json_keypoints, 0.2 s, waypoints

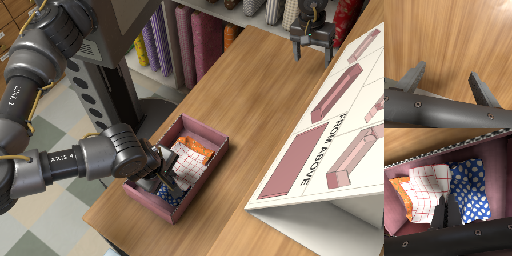R 370 -364 36, 7 33 -94, -21 -92 -34, 3. L 629 91 112, 21 -4 -98, -95 22 -21, 80. Base. Camera 647 -710 887, -27 49 -83, 92 38 -8
{"right": {"points": [361.1, -403.9, 149.0, 372.4, -353.1, 40.3, 367.6, -374.4, 32.3]}, "left": {"points": [604.7, 96.1, 229.1, 581.5, 102.3, 101.3, 677.1, 80.6, 122.2]}, "base": [0.0, 0.0, 0.000]}

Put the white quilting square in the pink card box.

{"right": {"points": [361.0, -404.0, 149.0, 373.0, -350.8, 41.2, 367.1, -376.7, 31.4]}, "left": {"points": [603.6, 96.2, 229.2, 580.6, 102.5, 101.3, 676.2, 80.8, 122.4]}, "base": [0.3, 0.0, 0.001]}
